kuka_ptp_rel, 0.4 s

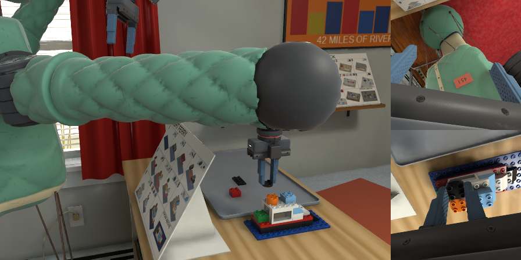R joints 103 68 -115 119 -93 75 -19, 658 -375 930, 0 1 -100, 94 -35 0, 24. L joints 142 23 -99 127 149 -65 42, 364 -90 1311, -21 -15 -97, -72 -65 26, 110. Torso joints 675. Base. Camera -42 -1020 1336, 55 79 -27, 82 -58 -2

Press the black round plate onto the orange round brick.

R: PTP_REL {A1 -0.26, A2 4.02, A3 0.22, A4 0.72, A5 -0.82, A6 0.82, A7 -3.02}
R: GRIP(0.4)
L: PTP_REL {A1 -0.12, A2 0.24, A3 -0.09, A4 -0.04, A5 -0.04, A6 -0.14, A7 -0.20}
